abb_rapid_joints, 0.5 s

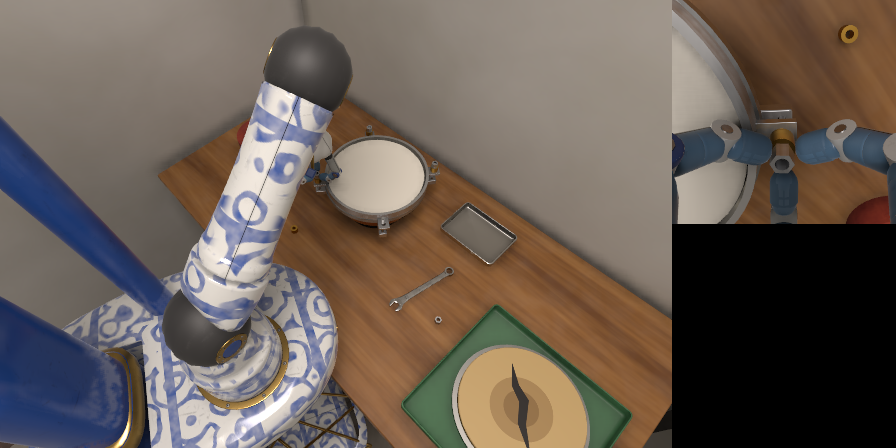R joints -27 42 39 107 -36 44 -47, 306 378 894, -1 0 -100, -67 74 1, 18, tips 0 -17 132, 15 8 133, -15 9 132. Torso joints 566. Base. Camera 191 -252 1642, 13 54 -83, 94 -33 -7
MoveAbsJ [-26.7,42.4,39.1,106.7,-36.3,44.5,-46.6], vmax, fine, tool0;
g_MoveTo 18.2;
Set_thumb [0.0,-17.1,132.1];
Set_index [14.9,8.3,132.6];
Set_middle [-14.9,8.5,132.5];
Set_torso [566.1];
Set_base [0.0,0.0,0.0];

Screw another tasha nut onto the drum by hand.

MoveAbsJ [-17.2,49.3,53.2,106.8,-49.9,51.0,-105.1], vmax, fine, tool0;
Set_thumb [0.0,-17.2,132.1];
Set_index [14.5,8.6,132.7];
Set_middle [-14.6,8.7,132.1];
